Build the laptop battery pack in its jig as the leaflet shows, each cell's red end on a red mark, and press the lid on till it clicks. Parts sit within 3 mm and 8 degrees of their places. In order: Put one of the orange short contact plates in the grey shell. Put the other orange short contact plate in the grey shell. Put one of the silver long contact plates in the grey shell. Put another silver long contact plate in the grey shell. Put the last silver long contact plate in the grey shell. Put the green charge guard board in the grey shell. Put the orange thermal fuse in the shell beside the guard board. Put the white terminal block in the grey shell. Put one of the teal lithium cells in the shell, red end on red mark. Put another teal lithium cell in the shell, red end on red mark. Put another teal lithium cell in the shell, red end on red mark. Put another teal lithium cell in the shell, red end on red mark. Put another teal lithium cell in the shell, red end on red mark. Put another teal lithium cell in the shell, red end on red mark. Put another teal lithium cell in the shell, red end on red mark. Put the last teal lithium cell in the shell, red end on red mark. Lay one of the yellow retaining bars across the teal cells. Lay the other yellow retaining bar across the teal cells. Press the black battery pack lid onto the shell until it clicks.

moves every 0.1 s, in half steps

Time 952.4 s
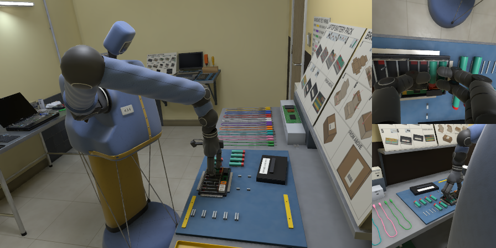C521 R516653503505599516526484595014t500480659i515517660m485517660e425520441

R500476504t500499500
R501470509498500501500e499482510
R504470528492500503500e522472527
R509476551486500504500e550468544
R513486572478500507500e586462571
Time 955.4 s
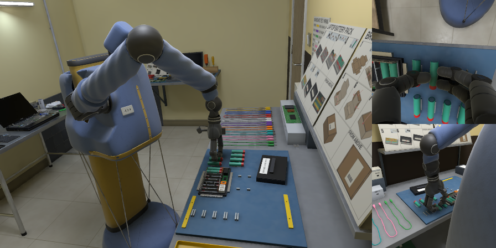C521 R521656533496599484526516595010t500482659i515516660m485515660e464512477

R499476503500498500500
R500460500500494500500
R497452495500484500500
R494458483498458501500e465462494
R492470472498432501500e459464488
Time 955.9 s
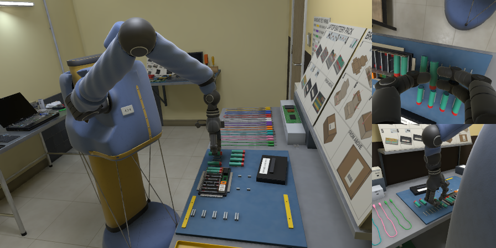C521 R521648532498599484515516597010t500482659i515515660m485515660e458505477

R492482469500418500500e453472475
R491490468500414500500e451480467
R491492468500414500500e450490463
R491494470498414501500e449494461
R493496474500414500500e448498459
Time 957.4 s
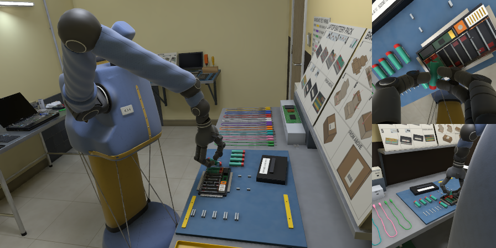C521 R515644506513599511426517435010t500482659i515515660m485515660e423497456

R496500467500420500500
R494506468500432500500e498518485
R496508474500446500500e497540469
R498514482500468500500e499548465
R497516492500486500500e503540475
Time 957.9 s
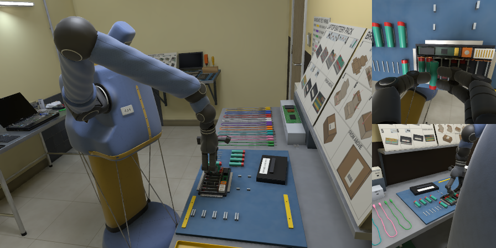C521 R514647498505599516473517405010t500482659i515515660m485515660e421503450

R499510498e505524485
Re503510493
R499496503497500499500
hold
R499498503
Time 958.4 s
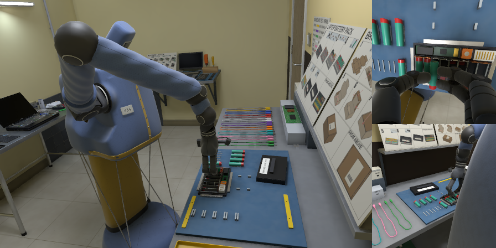C521 R514649497505599516475516405010t500482659i515515660m485515660e421505449

R502502503e502518489
R504506502501500502500e504528483
R501508502e503532482
R499508503e504532483
R500508504e504530483
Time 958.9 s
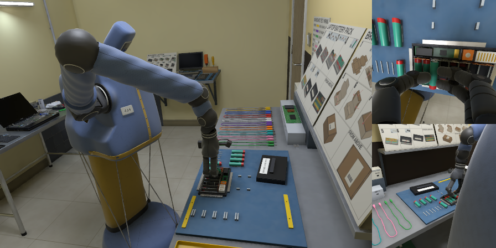C521 R514651497504599516475517405010t500482659i515515660m485515660e422510446

R500508504e505530485
R499508503e505534485
R498510501e501532483
R499506503500498500500e502524489
hold
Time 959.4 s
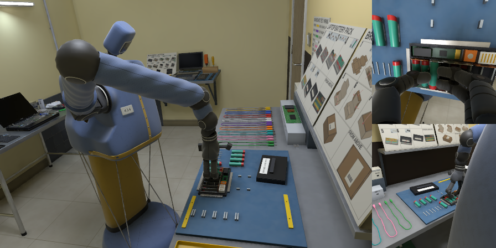C521 R514654497504599516475517405010t500482659i515515660m485515660e422517442

hold
R499496503
Rt500505498i500496498
Rt500502499i500498499m500498499
R499496503t500499500i500501500m500501500
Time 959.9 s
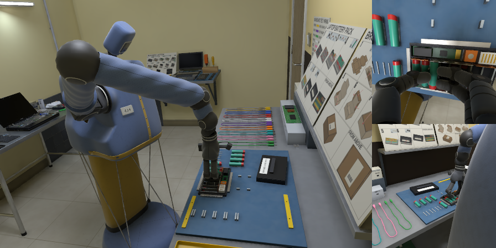C521 R514654497504599516475517405010t500482659i515515660m485515660e422517442

R499494503t500498500i500502500m500502500
R499492503t500496500i500504500m500504500
R499490503t500497500m500504500
R499486503
R502476506
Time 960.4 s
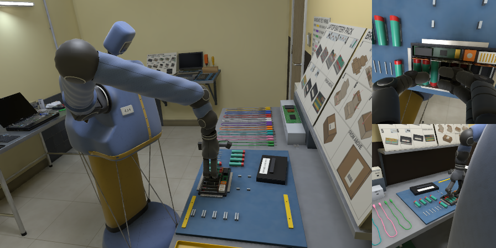C521 R514652497504599516475517405018t500479659i515519660m485519660e421516442

R502466511498500501500
R506468532490502504500
R509478558480502506500
R513490577470502509500e600476572
R516494585466502510500e620500578
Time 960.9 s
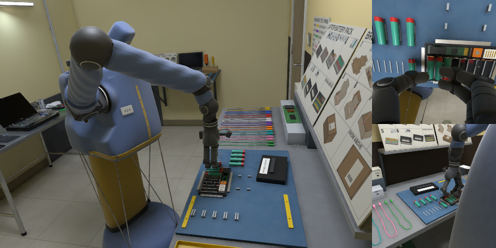C521 R516646508500600503474503404018t500479659i515519660m485520660e434509453

R513502577470500509500e612506576
R509506566478500507500
R506510546486500504500
R503512527492500503500
R502510511
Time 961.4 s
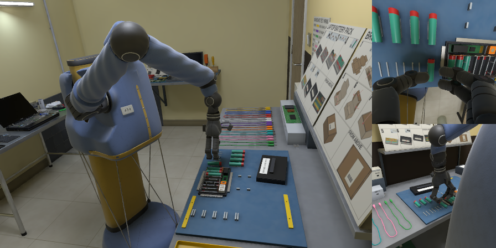C521 R518648522494599485473484405018t500479659i515519660m485520660e454509469

hold
R499498503
hold
hold
hold
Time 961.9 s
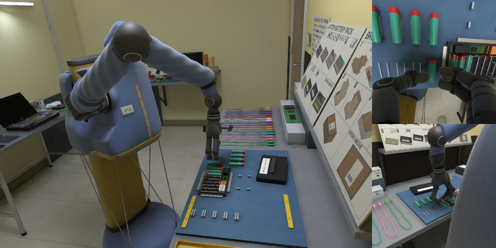C521 R519649523494599485473484405018t500479659i515519660m485520660e455509470

R498508501
R497516502499500498500
R497524502499498498500
R499528503
R499524503
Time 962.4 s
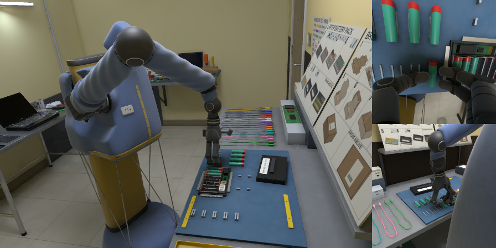C521 R518655523495599485474484405018t500479659i515519660m485520660e457513469

R500514504t500506500i500496500m500495500
Rt500507500i500495500
R499500503i500495500m500495500
Rt500499500i500495500m500494500
Rt500501498i500499499m500499499
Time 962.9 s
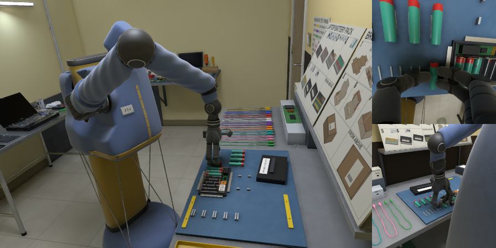C521 R518656523495599485474484405010t500482660i515515661m485515661e458514469

Rt500504496i500498498m500497498
Rt500507495i500497497m500497497
Rt500507496
R499496503i500496498m500495498
R499488503
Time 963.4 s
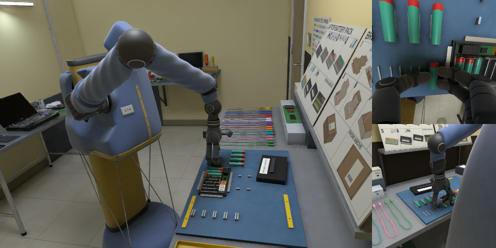C521 R518656523495599485474484405010t500482659i515515660m485515660e458514469

R498476501
R499462498500506500500
R500454496500518500500
R499460487500544500500
R497472476500568500500e482506479
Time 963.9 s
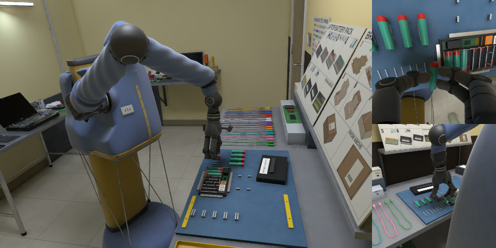C521 R518647520492599487452485413010t500482659i515515660m485515660e454510467

R496484472500584500500e482518471
R495490470498594501500e482528464
R495494470499598503500e479508478
R496494472498598501500e473502477
R497492473498598501500e469524458
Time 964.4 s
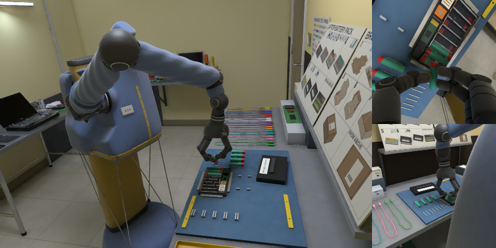C521 R517645512485599496404484475010t500482659i515515660m485515660e447513460

R494496473500598500500e463544445
R494500473500598500500e455548441
R494498473500598500500e451548441
R494496473501600502500e447548443
R494498475501598502500e443548444
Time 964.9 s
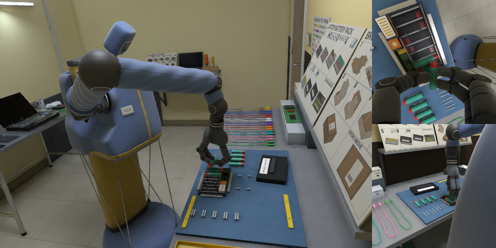C521 R515645504489599512430483569010t500482659i515515660m485515660e434525445

R493500474500596500500e441546448
R493500471500596500500e441546452
R493500471500590500500e445544459
R493504474500582500500e449540464
R493506478500566500500e456530471
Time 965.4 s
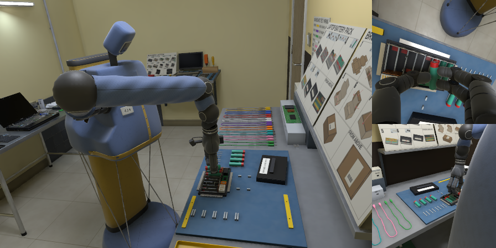C521 R514646496501599517505483598010t500482659i515515660m485515660e419535433

R494508480500552500500
R496510486500532500500
R498512494500512500500
R500508500500504500500
R499502503
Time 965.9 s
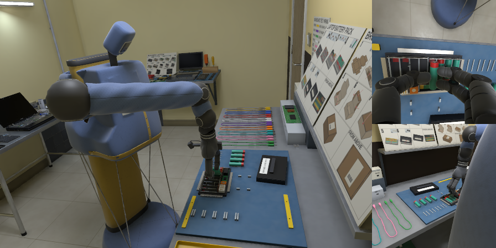C521 R513649493505598517526483595010t500482659i515515660m485515660e415540430

hold
hold
R499500503
R497504502
R497508502499500498500
R499508503
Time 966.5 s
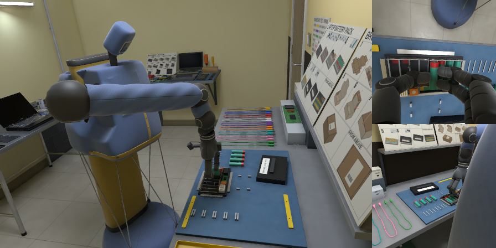C521 R513650493505598517525483595010t500482659i515515660m485515660e414541429

R499508503
R499508503
R499508503
R501508502
R501506502
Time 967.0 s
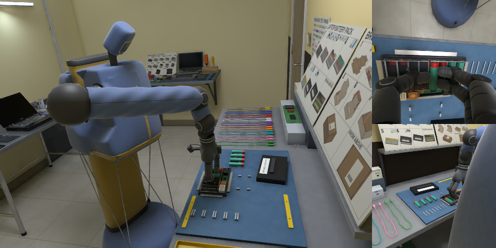C521 R513653493505598516525483595010t500482659i515515660m485515660e415543429

hold
hold
hold
R499496503t500503498i500498499m500497498
Rt500499500i500499500m500499500
R499494503t500498500i500502500m500502500
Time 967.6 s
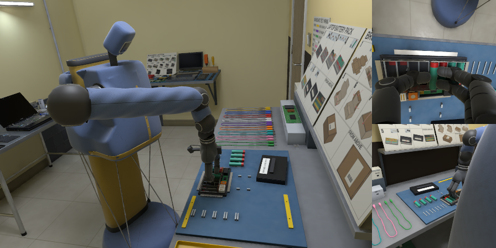C521 R513654493506598516525483595011t500482659i515515660m485515660e415543429

R499492503t500497500i500503500m500503500
R499488503i500504500m500505500
R499484503m500503500
R502472506e498484504
R506464513e503476508
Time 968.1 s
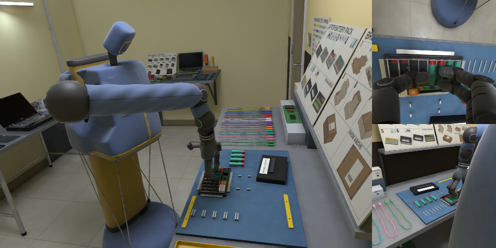C521 R513649493506598516525483595017t500479659i515519660m485519660e414541429

R520464532496500500500
R537474555489498502500
R553484576486500504500
R561494589482500505500e622472572
R560498590480500506500e625468584
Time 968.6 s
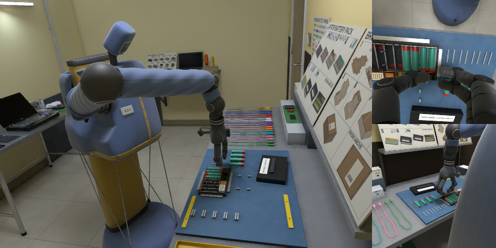C521 R524645508503600507525493596017t500479659i515519660m485519660e435533441

R559496588480500506500e620472592
R555498583479500504500e613478596
R556498585479500504500e610480606
R557498587482502505500e605482613
R557500587483500504500
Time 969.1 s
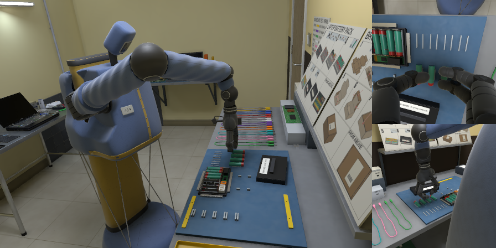C521 R539645531498599489526512596017t500479659i515519660m485519660e466526470

R552502578485500502500e579484613
R542508563488500503500e558466610
R529512546491500501500e537460592
R517514527e519474556
R508514512e508490523
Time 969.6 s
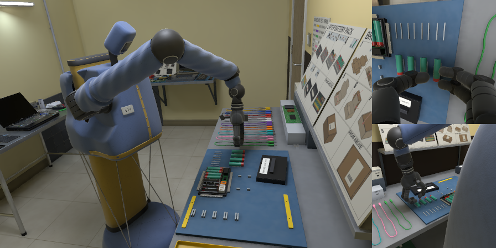C521 R550648546495598479526522594017t500479659i515519660m485519660e481518496

R502506503
hold
hold
hold
hold
R498498501
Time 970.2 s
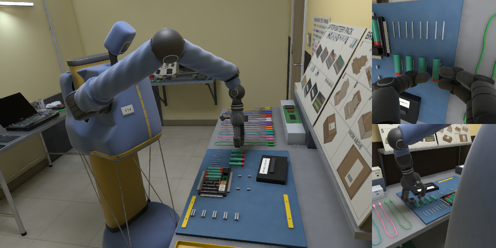C521 R550649546496598479525521594017t500479659i515519660m485519660e481517497

hold
R498500501
hold
hold
hold
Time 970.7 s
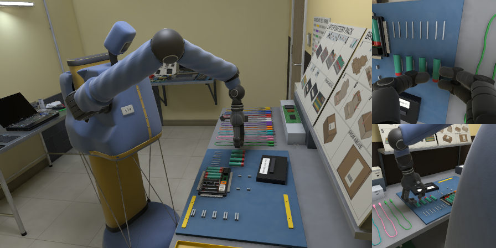C521 R550649546496598479525521594017t500479659i515519660m485519660e481517497

R499506503e504500507
R499516506e507498515
R499524506e508496521
R499526503e510504515
R499520503500500500500e508512505
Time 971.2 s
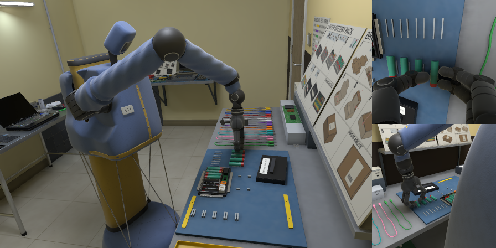C521 R550655546496598479525521594017t500479659i515519660m485519660e482516501

R499514503t500505500i500496500m500495500e507514500
R500506500t500506500i500495500
Rt500506500m500495500
Rt500499500i500495500m500498500
Rt500501498i500499499m500498498
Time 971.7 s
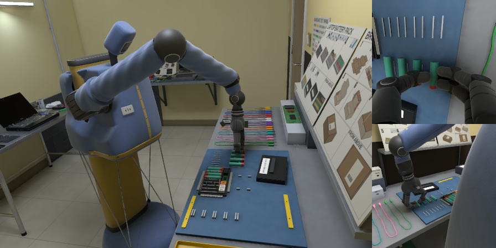C521 R550656546496598479525521594011t500482660i515515661m485515661e483518501

Rt500503497i500498498m500497498
Rt500507496i500497497m500496497
hold
R499496503i500496498m500495498
R499488503
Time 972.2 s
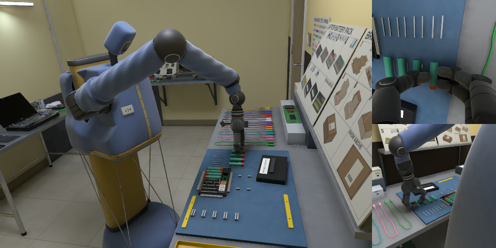C521 R550656546496598479525521594010t500482659i515516660m485515660e483518501

R498474501
R495456496
R489446486503500501500
R470452460507500500500e453472445
R452464431511500498500e429472415
